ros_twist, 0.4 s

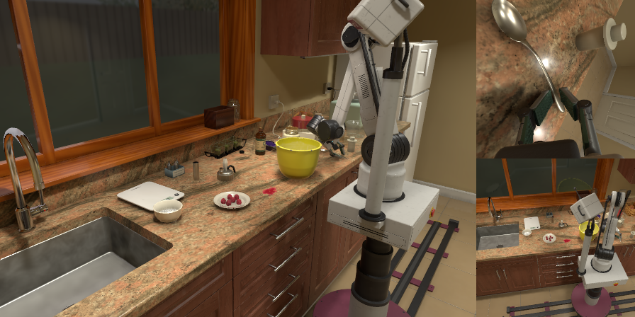R 335 -303 929, -26 -65 -71, -41 -59 69, 15. Base. Camera -368 1321 1520, 61 -71 -34, -76 -65 0

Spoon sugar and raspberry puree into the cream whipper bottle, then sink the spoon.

twist: {linear: {x: 0.000, y: 0.000, z: 0.017}, angular: {x: 0.06, y: -0.03, z: 0.02}}
gripper: {position: 0.020}
cmd_vel: {linear: {x: 0.000, y: 0.000}, angular: {z: 0.000}}
